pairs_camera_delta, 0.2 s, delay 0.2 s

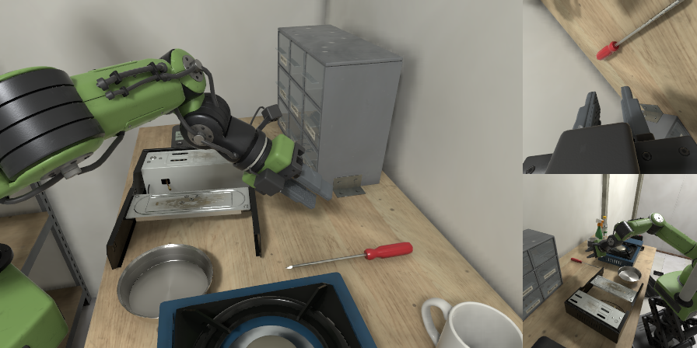R 94 35 585, 79 51 36, -59 43 69, 30. Camera 1335, -2 -84 -54

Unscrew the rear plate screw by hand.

position x=-28 y=-10 z=+11 rotation rx=-15.4 ry=-7.9 rz=-1.3
